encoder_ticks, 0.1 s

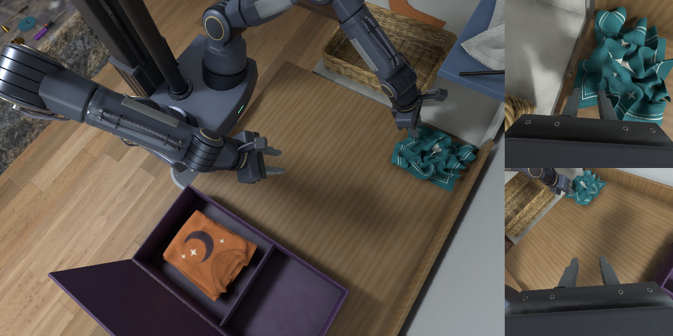R joints -25 7 -18 119 23 29 -55, 444 -98 220, 42 50 -76, 68 -73 -11, 36. L joints 3 55 -6 72 -40 25 35, 691 285 23, 49 11 -87, 22 -97 1, 30. Torso joints 462. Base. Camera 645 -331 944, -31 24 -92, 81 57 -13
1762,2132,1849,3405,2311,2377,1422,36,2084,2672,1977,2872,1595,2328,2445,30,462,0,0,2048

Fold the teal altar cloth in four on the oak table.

1762,2132,1848,3404,2311,2377,1422,36,2076,2675,1966,2873,1593,2329,2457,33,461,0,0,2048
